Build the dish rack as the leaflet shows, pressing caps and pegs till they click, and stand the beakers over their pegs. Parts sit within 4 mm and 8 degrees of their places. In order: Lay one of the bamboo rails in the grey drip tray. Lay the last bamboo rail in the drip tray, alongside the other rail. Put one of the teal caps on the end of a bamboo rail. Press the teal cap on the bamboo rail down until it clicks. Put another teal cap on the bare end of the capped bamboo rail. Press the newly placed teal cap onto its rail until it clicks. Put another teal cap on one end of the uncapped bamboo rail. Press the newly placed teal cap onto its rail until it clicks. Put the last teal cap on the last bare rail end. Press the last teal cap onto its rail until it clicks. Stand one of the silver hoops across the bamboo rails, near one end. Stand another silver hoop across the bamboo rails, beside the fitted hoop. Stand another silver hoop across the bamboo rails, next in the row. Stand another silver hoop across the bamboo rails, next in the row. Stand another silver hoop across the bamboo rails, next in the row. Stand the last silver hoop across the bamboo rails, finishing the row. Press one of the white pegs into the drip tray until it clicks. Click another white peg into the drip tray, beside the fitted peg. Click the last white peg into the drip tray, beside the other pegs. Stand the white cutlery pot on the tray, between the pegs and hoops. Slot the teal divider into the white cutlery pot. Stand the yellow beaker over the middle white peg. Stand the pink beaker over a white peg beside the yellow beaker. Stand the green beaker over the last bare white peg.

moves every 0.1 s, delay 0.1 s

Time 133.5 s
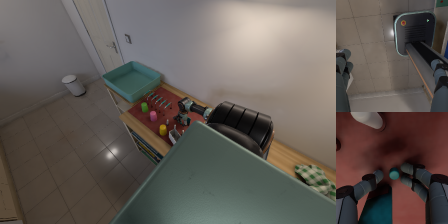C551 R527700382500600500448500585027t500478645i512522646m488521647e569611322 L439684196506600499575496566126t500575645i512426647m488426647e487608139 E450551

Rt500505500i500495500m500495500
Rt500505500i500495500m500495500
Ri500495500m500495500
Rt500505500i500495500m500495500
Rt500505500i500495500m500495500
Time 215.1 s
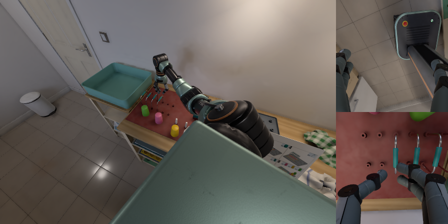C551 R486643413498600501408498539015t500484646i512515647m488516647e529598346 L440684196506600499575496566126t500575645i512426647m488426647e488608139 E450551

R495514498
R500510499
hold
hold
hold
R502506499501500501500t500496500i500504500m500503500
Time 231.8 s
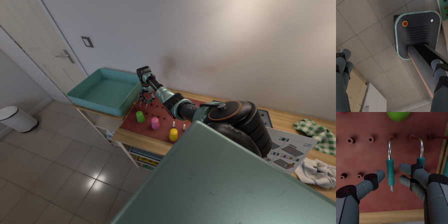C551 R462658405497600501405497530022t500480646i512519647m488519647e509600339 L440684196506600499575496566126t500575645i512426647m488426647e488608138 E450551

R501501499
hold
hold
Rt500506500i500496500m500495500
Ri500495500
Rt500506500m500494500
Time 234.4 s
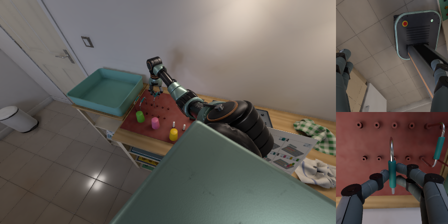C551 R481644409496600502403496523007t500489645i512513646m488512647e524601343 L440684196506600499575496566126t500575645i512426647m488426647e488608138 E450551

R554499509500494500500
R553499509499495500500
R554499510499495499500
R554498510500495500500
R554498509500494500500
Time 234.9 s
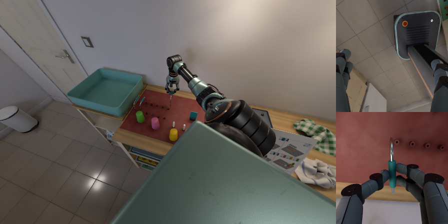C551 R509645415497600500401497513007t500489645i512513646m488512647e548596346 L439684196506600499575496566126t500575645i512426647m488426647e487608138 E450551

R555498509500494500500
R551499508500495500500
R547498508501495500500
R537498506501496499500
R525498504
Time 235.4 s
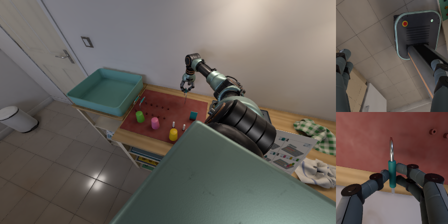C551 R536644420496600501400496503007t500489645i512513646m488512647e565585345 L439684196506600499575496566126t500575645i512426647m488426647e487608138 E450551

R513498501500499500500
hold
hold
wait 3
R499499499
hold
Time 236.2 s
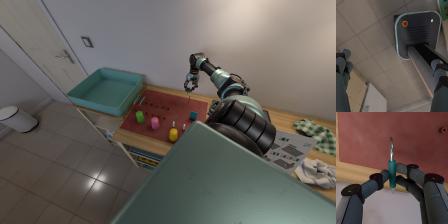C551 R541644421496600501400496502007t500489645i512513646m488512647e569582345 L439684196506600499575496566126t500575645i512426647m488426647e487608138 E450551

hold
hold
B497499495
B487496482
B472492464
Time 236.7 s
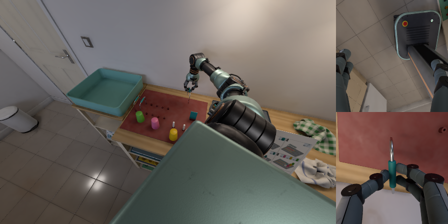C551 R541644421497600500400497502007t500489645i512513646m488512647e569583345 L440684196506600499575496566126t500575645i512426647m488426647e488608138 E450551

B460489449
B454488441
B453487439
B458488445
B468491458
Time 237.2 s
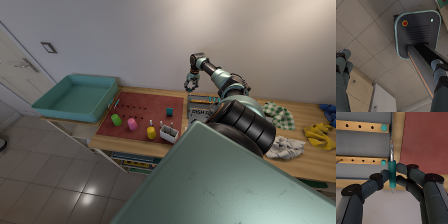C551 R541644421496600501400496502007t500489645i512513646m488512647e567582345 L439684196506600499575496566126t500575645i512426647m488426647e486608138 E450551

B482496475
hold
hold
hold
hold
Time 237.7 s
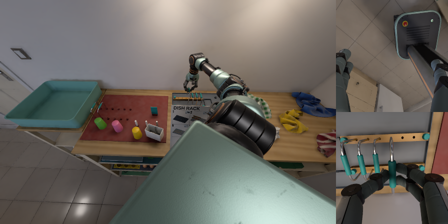C551 R540644421496600501400496501007t500489645i512513646m488512647e568583346 L439684196506600500575496566126t500575645i512426647m488426647e486608139 E450551

hold
hold
hold
hold
hold
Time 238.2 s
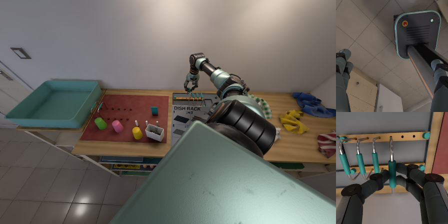C551 R541644421496600501400496502007t500489645i512513646m488512647e568583346 L439684196506600499575496566126t500575645i512426647m488426647e486608139 E450551

hold
R500503499
R499508499500499500500
R499512499
R498514499
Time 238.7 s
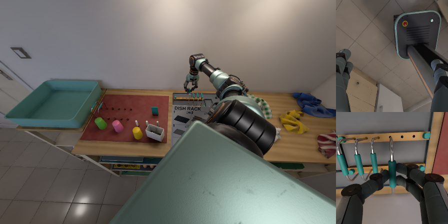C551 R541646421497600500400497501007t500489645i512513646m488512647e567584345 L439684196506600499575496566126t500575645i512426647m488426647e487608138 E450551

R499509499
hold
hold
hold
hold
hold
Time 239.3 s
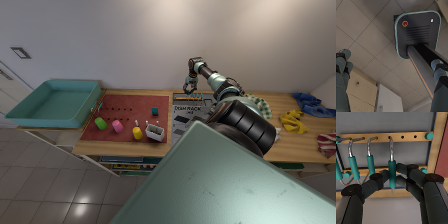C551 R540651421497600500400497501007t500489645i512513646m488512647e565586345 L439684196506600499575496566126t500575645i512426647m488426647e487608138 E450551

R501498499
hold
hold
hold
hold
R500501497501500499500
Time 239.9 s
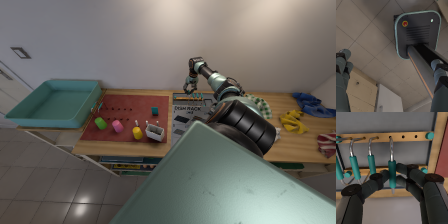C551 R541651421497600500400497501007t500489645i512513646m488512647e565586345 L439684196506600499575496566126t500575645i512426647m488426647e487608138 E450551

R500504496501500498500
R500505497501500499500
R500505499
R500505499
R499504499
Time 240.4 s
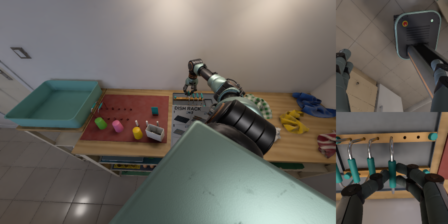C551 R541654421498600502400498501007t500489645i512513646m488512647e566587344 L439684196506600499575496566126t500575645i512426647m488426647e487608139 E450551

R500502499t500510496i500491497
R500500498
R500499498
hold
hold
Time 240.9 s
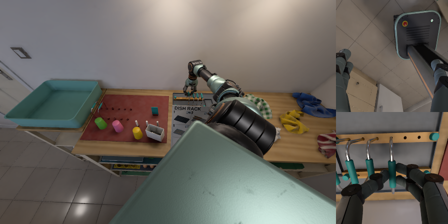C551 R541655421498600502400498501007t500488646i512512646m488512647e565588344 L439684196506600499575496566126t500575645i512426647m488426647e487608138 E450551

R501501499
R502505498
R501507498
R500506499
R500503499
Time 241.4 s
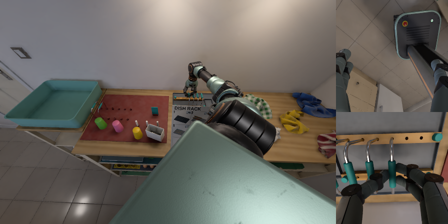C551 R541658421498600501400498501007t500488646i512512646m488512647e565589344 L439684196506600499575496566126t500575645i512426647m488426647e487608138 E450551

hold
hold
Rt500505498i500496498m500495498
R499499499t500501500i500499500m500499500
Rt500498500i500502500m500502500
Rt500497500i500503500m500503500
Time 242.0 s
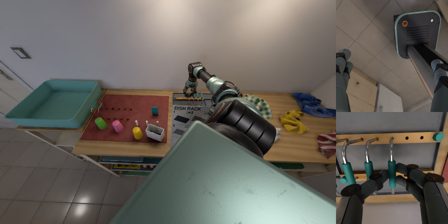C551 R541658421498600502400498501008t500488646i512513646m488512647e564589344 L439684196506600499575496566126t500575645i512426647m488426647e487608139 E450551

Rt500497500i500504500m500504500
hold
Rt500497500i500501500m500502500
hold
hold
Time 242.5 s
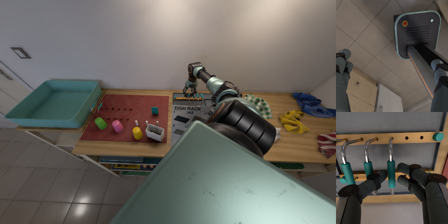C551 R541658421498600502400498501016t500483646i512517646m488516647e564590344 L439684196506600499575496566126t500575645i512426647m488426647e487608138 E450551

hold
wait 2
R500497499
R500494499
R500490499
R500487498
